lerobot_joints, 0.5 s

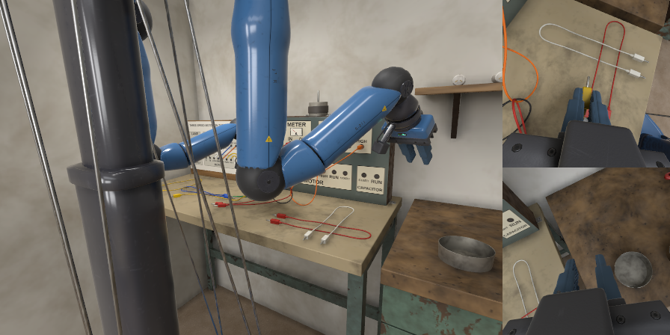R joints 40 -11 136 15 -86 -18, 415 -418 232, 64 -20 -74, -30 -95 -1, 27. L joints -20 -7 114 34 -82 -54, 406 -36 132, 16 -65 -74, -97 -23 -1, 12. Torso joints 742. Base. Camera -365 -493 373, 78 59 -22, 60 -80 -5
{"right_j1.pos": 39.5, "right_j2.pos": -10.7, "right_j3.pos": 136.5, "right_j4.pos": 15.0, "right_j5.pos": -86.0, "right_j6.pos": -17.7, "right_grip.pos": 28, "left_j1.pos": -20.1, "left_j2.pos": -6.6, "left_j3.pos": 113.7, "left_j4.pos": 34.1, "left_j5.pos": -82.1, "left_j6.pos": -53.9, "left_grip.pos": 12, "t1.pos": 741.5, "forward.pos": 0.0, "left.pos": 0.0, "turn_left.pos": 0.0}

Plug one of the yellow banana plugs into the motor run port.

{"right_j1.pos": 39.7, "right_j2.pos": -10.7, "right_j3.pos": 136.4, "right_j4.pos": 15.1, "right_j5.pos": -86.0, "right_j6.pos": -17.8, "right_grip.pos": 28, "left_j1.pos": -22.4, "left_j2.pos": -6.6, "left_j3.pos": 119.3, "left_j4.pos": 29.4, "left_j5.pos": -82.9, "left_j6.pos": -43.6, "left_grip.pos": 0, "t1.pos": 741.6, "forward.pos": 0.0, "left.pos": -0.3, "turn_left.pos": 0.0}
